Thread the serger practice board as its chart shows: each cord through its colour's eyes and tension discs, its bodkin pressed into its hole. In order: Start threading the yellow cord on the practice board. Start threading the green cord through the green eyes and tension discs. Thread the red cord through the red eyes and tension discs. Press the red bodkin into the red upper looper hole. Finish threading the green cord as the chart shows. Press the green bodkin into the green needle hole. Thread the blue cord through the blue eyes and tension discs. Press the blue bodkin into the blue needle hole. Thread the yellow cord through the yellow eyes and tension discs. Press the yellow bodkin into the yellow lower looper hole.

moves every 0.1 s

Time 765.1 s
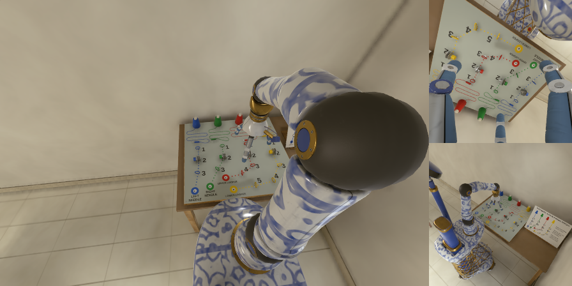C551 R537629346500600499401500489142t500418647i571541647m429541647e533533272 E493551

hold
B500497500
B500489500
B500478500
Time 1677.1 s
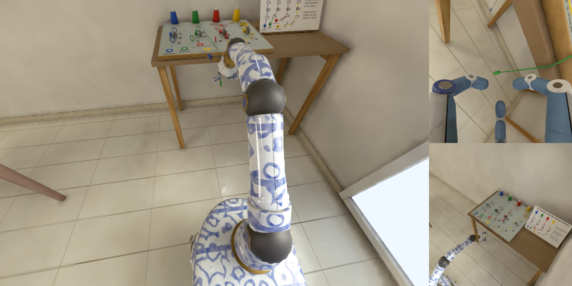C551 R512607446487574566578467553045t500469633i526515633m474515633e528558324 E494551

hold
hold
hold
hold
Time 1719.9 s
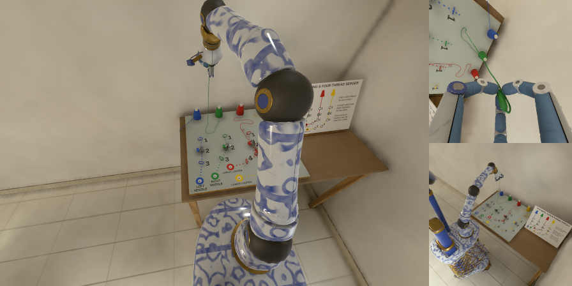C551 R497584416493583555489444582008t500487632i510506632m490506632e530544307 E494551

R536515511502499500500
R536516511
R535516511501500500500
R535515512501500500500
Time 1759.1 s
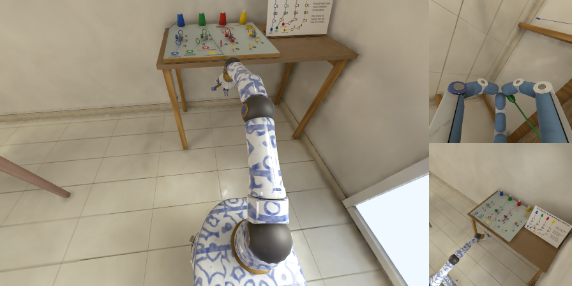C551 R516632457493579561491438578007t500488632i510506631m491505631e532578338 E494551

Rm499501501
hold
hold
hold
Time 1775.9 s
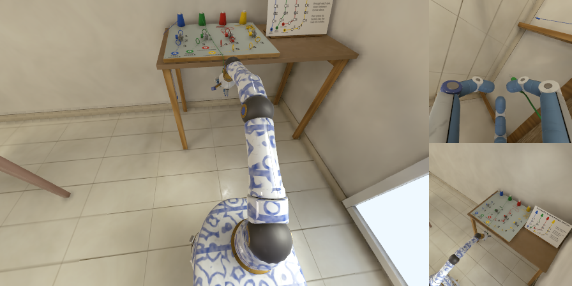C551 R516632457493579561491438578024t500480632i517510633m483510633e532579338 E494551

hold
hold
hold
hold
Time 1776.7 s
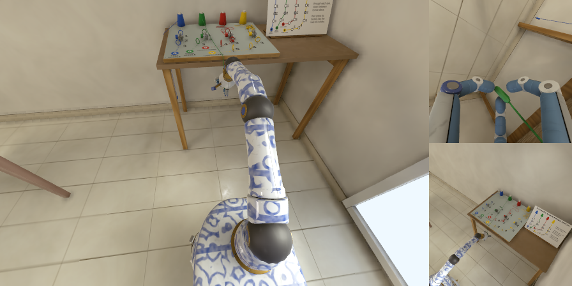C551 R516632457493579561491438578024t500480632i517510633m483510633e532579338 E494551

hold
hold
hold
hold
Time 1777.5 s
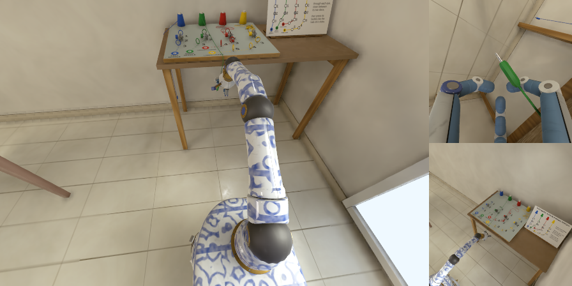C551 R516632457493579561491438578024t500480632i517510633m483510633e532579338 E494551

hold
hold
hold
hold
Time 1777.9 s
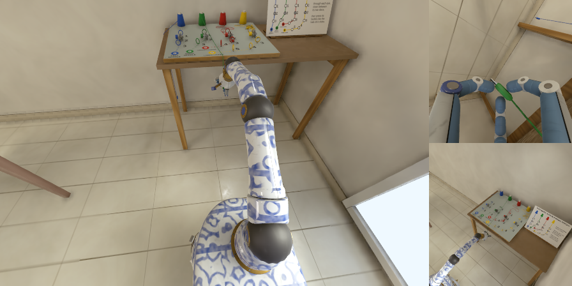C551 R516632457493579561491438578024t500480632i517510633m483510633e532579338 E494551

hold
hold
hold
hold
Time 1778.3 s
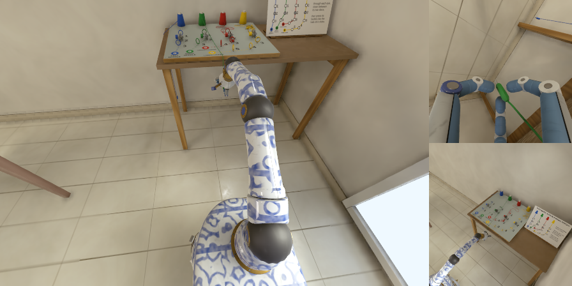C551 R516632457493579561491438578024t500480632i517510633m483510633e532579338 E494551

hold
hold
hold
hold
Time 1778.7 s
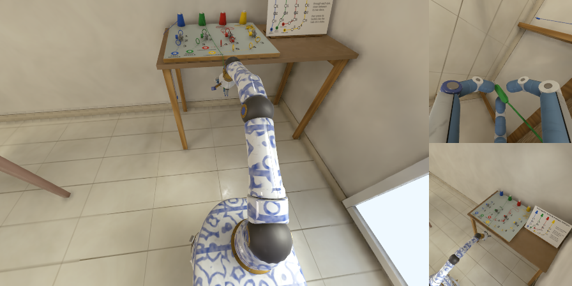C551 R516632457493579561491438578024t500480632i517510633m483510633e532579338 E494551

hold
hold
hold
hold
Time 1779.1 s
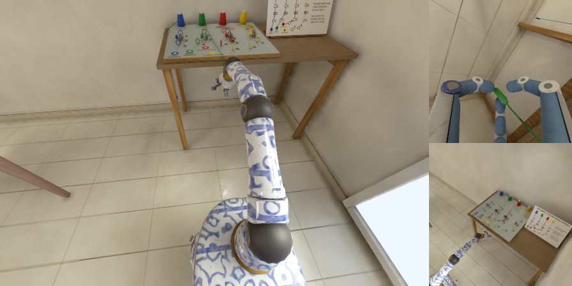C551 R516632457493579561491438578024t500480632i517510633m483510633e532579338 E494551

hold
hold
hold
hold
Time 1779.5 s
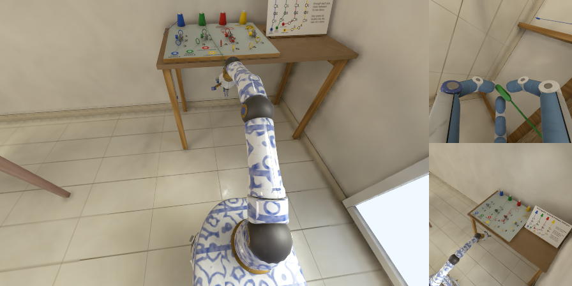C551 R516632457493579561491438578024t500480632i517510633m483510633e532579338 E494551

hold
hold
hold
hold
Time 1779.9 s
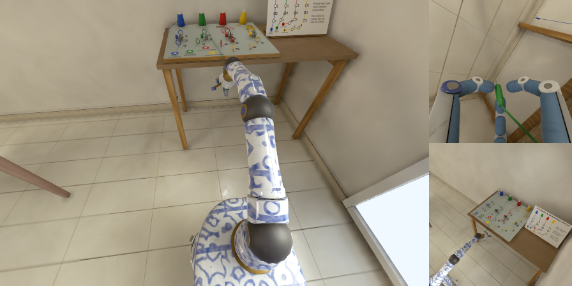C551 R516632457493579561491438578024t500480632i517510633m483510633e532579338 E494551

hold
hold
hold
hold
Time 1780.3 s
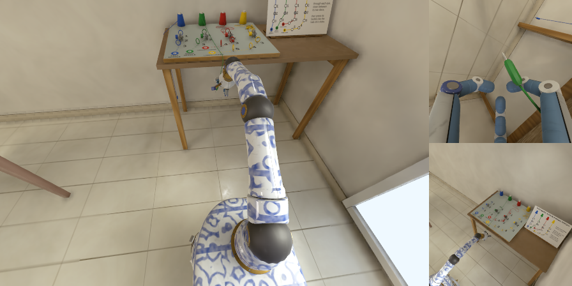C551 R516632457493579561491438578024t500480632i517510633m483510633e532579338 E494551

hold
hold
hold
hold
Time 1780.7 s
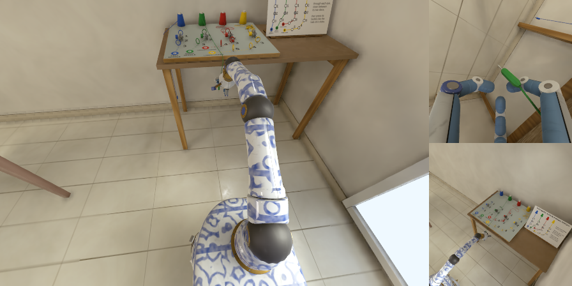C551 R516632457493579561491438578024t500480632i517510633m483510633e532579338 E494551

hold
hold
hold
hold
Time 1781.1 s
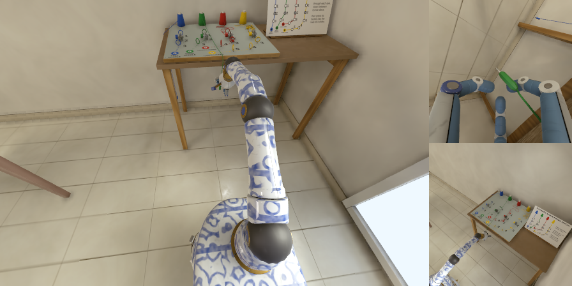C551 R516632457493579561491438578024t500480632i517510633m483510633e532579338 E494551

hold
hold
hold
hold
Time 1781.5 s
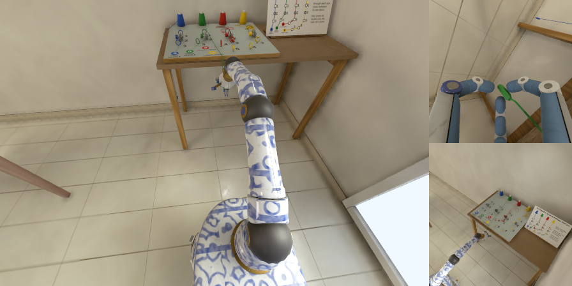C551 R516632457493579561491438578024t500480632i517510633m483510633e532579338 E494551

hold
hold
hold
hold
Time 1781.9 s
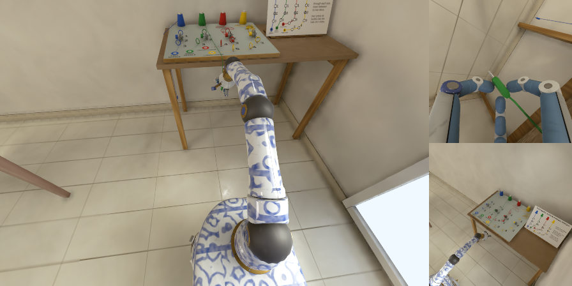C551 R516632457493579561491438578024t500480632i517510633m483510633e532579338 E494551

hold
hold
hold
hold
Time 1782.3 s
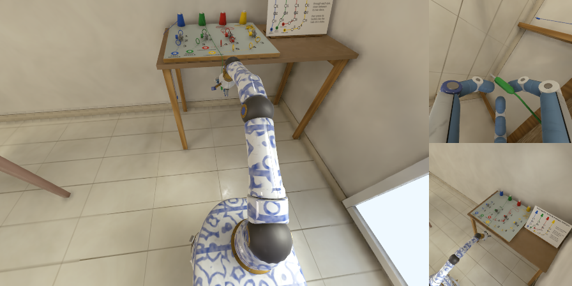C551 R516632457493579561491438578024t500480632i517510633m483510633e532579338 E494551

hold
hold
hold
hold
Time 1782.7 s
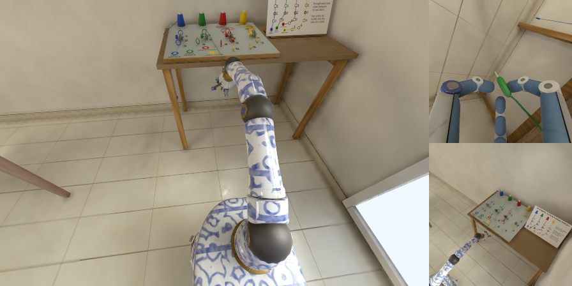C551 R516632457493579561491438578024t500480632i517510633m483510633e532579338 E494551

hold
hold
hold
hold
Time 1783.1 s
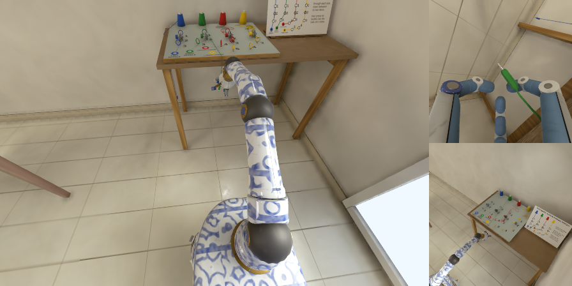C551 R516632457493579561491438578024t500480632i517510633m483510633e532579338 E494551

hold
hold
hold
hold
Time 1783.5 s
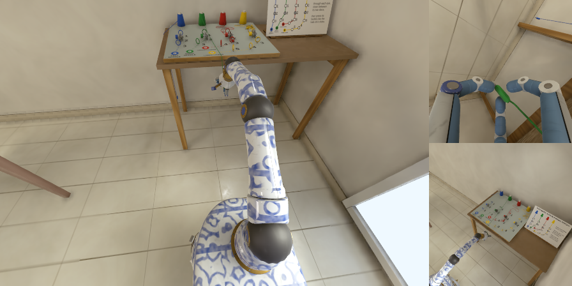C551 R516632457493579561491438578024t500480632i517510633m483510633e532579338 E494551

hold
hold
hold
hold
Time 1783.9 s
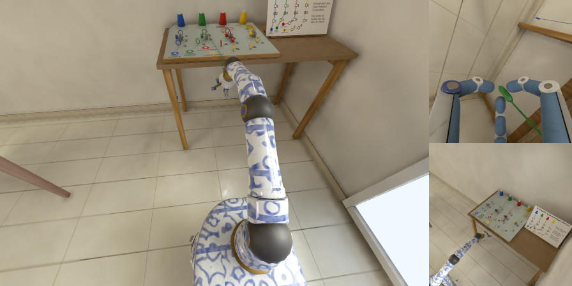C551 R516632457493579561491438578024t500480632i517510633m483510633e532579338 E494551

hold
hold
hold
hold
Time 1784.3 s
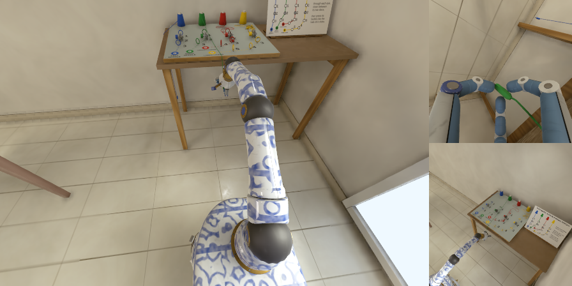C551 R516632457493579561491438578024t500480632i517510633m483510633e532579338 E494551

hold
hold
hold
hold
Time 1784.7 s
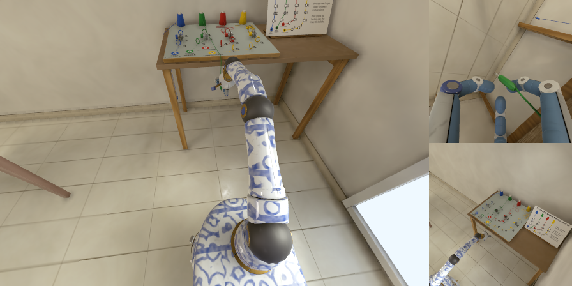C551 R516632457493579561491438578024t500480632i517510633m483510633e532579338 E494551

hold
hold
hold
Rt500499500
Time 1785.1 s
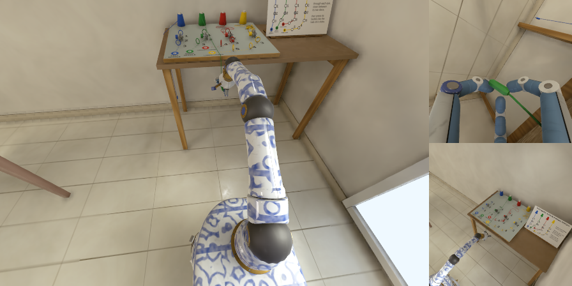C551 R516632457493579561491438578024t500480632i517510633m483510633e532579338 E494551

Rt500494500i505503500m495503500
hold
hold
hold
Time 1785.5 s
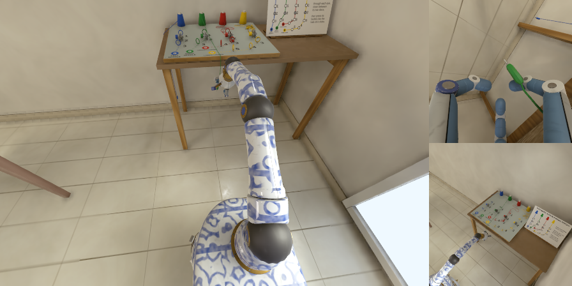C551 R516632457493579561491438578034t500474632i522512633m478512633e532579338 E494551

hold
hold
hold
hold
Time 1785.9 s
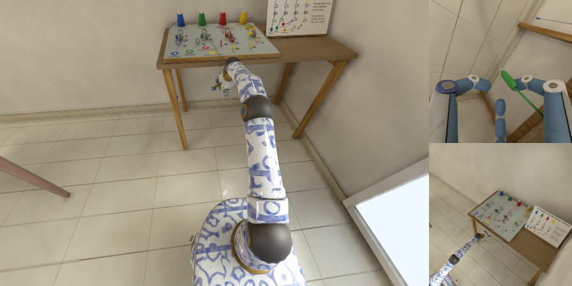C551 R516632457493579561491438578036t500474632i522513633m478513633e532579338 E494551

R500500497
R501500492
R502498489
R502497488
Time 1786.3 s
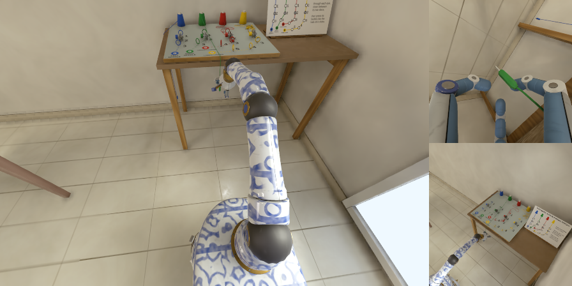C551 R516631454493579561491438578036t500474632i522513633m478513633e533574336 E494551

R501496488
R501494489
R501493489501500500500
R502493489503500500500
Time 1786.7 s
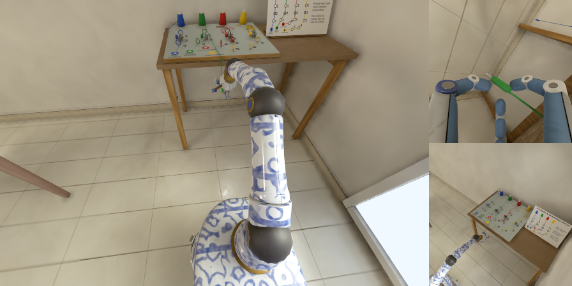C551 R516629449493578562491437577036t500474632i522513633m478513633e534567331 E494551

R501493490504500501500
R501492490505500501500e505485486
R501491490507500501500e504484484
R501491490509500501500e501483483
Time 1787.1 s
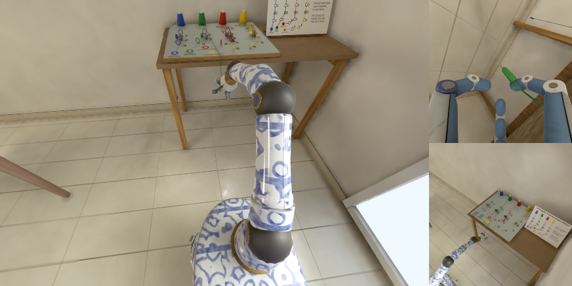C551 R517625445492572569492431572036t500474632i522513633m478513633e535559325 E494551

R501492491510500501500
R500492492510500501500
R501494495507500501500
hold
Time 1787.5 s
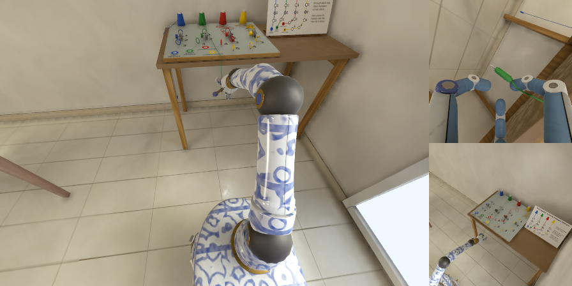C551 R517622442491562578493422562036t500474632i522513633m478513633e534553319 E494551

hold
R499500500500500500500t500502500i499499500m501499500
Rt500506500i495497500m505497500
hold
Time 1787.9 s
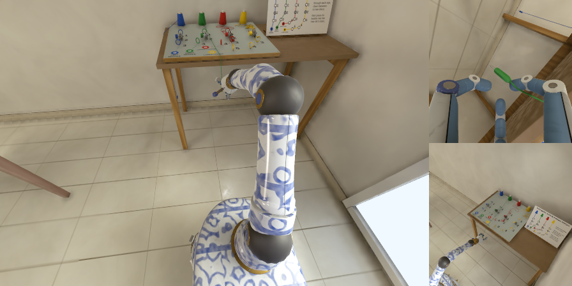C551 R517622442491562578493421561033t500476632i521512633m479512633e534553318 E494551

Rt500501500i498499499m502499499
Rt500501499i498499498m502499498
Rt500501500i499499500m501500500
Rt500500499i497499499m503499499
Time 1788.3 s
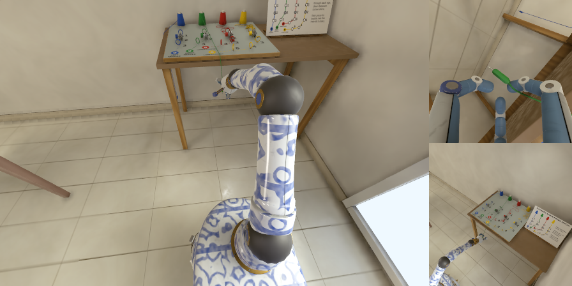C551 R517622442491562578493421561026t500479632i518510632m482510632e534553318 E494551

Ri498499500m502499500
Rt500499500i500500501m499500500
Rt500502500i499499499m501499499
Ri499499499
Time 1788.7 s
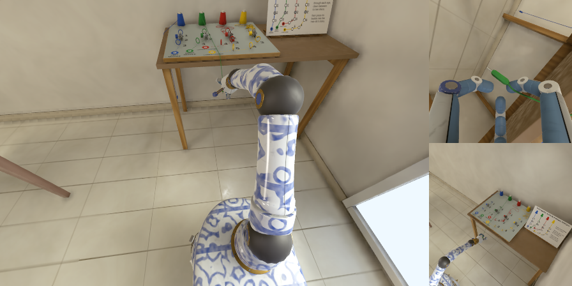C551 R517622442491562578493421561024t500479632i517510632m483510632e534553318 E494551

Rt500501501i501500500m499500501
hold
hold
hold
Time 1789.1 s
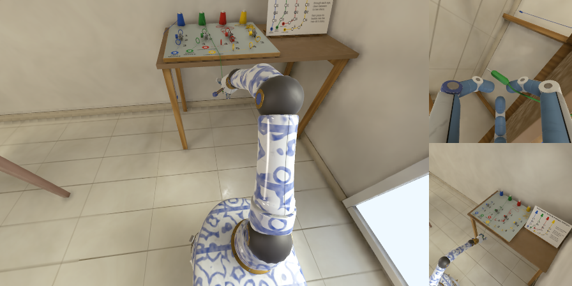C551 R517622442491562578493421561024t500480633i517510632m483510632e534553318 E494551

hold
hold
hold
hold
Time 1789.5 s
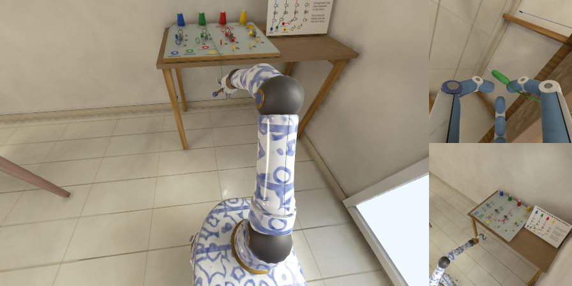C551 R517622442491562578493421561024t500480633i517510632m482510632e534553318 E494551

hold
hold
hold
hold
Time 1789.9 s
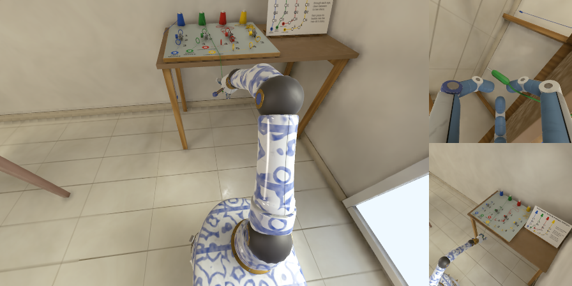C551 R517622442491562578493421561024t500480633i517510632m482510632e534553318 E494551

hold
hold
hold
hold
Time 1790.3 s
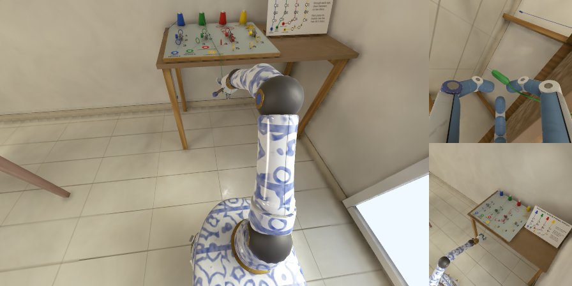C551 R517622442491562578493421561024t500480633i517510632m482510632e534553318 E494551

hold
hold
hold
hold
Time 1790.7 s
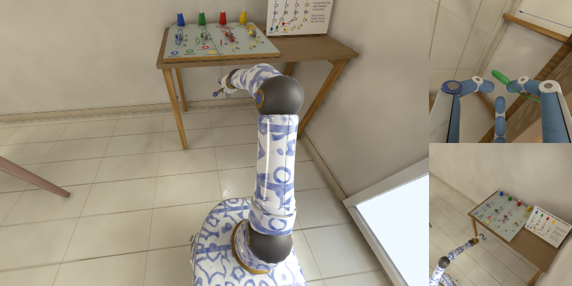C551 R517622442491562578493421561024t500480633i517510632m482510632e534553318 E494551

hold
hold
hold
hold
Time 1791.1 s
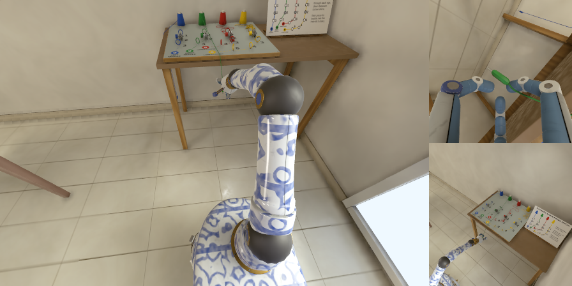C551 R517622442491562578493421561024t500480633i517510632m482510632e534553318 E494551

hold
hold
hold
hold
